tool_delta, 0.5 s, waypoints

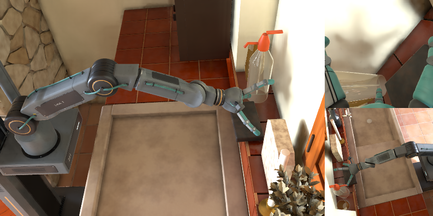R 262 910 829, 95 31 0, -31 95 0, 142, tips 0 -107 129, 94 55 130, -92 54 133. Camera 2044, -8 73 68, 99 11 0

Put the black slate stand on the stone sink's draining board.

R497547403508500500500t500524517i481487515m519488512
